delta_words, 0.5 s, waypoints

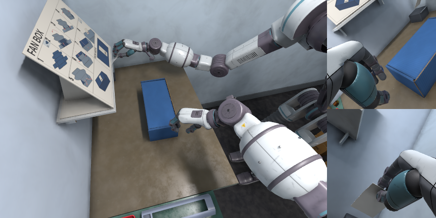R -316 649 950, -84 53 -13, -53 -85 -8, 0, tips 22 55 150, 30 69 154, 6 70 153. L 70 638 388, -20 98 7, 94 21 -28, 26, tips 21 -34 153, 30 -81 155, 5 -82 155. Base. Camera 846, -2 79 61, 100 3 0

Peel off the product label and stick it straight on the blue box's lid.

R right 39 up 20 near 32 tipaway 0t503524489i498480491m500489494 L right 0 tipaway 0 close 1t500500500 B500500500
